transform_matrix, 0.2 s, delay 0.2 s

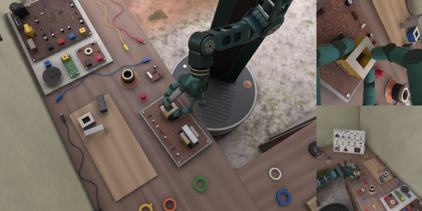R 381 -174 82, 64 -47 -61, -28 -88 38, 34, tips 0 -33 152, 10 6 146, -27 16 153. Base. Camera 652 -122 933, -30 -10 -95, -31 95 0
matrix: 0.719 -0.281 0.635 0.381 0.069 -0.881 -0.468 -0.174 0.691 0.380 -0.614 0.082; gripper: 0.034; thumb: 0.000 -0.033 0.152; index: 0.010 0.006 0.146; middle: -0.027 0.016 0.153
base: 0.000 0.000 0.000

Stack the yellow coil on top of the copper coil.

matrix: 0.720 -0.289 0.631 0.378 0.067 -0.876 -0.478 -0.178 0.691 0.386 -0.611 0.098; gripper: 0.074; thumb: 0.000 -0.050 0.152; index: 0.038 0.022 0.152; middle: -0.042 0.024 0.153
